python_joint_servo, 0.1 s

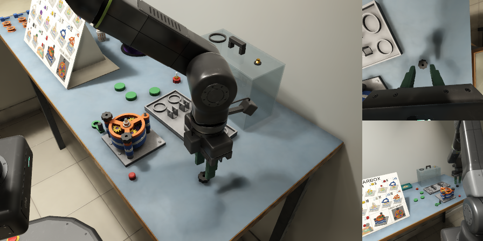R joints 11 46 80 0 54 -20, 577 -164 49, 0 0 -100, 16 -99 0, 34. Torso joints 458. Base. Camera 407 -542 567, 22 70 -68, 95 -31 -1
arm.servo_j([0.188, 0.799, 1.393, 0.002, 0.951, -0.349])
arm.gripper.move(0.034)
torso.move(0.458)
base.move(0.000, 0.000, 0.000)

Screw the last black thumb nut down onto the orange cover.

arm.servo_j([0.188, 0.807, 1.402, 0.002, 0.932, -0.385])
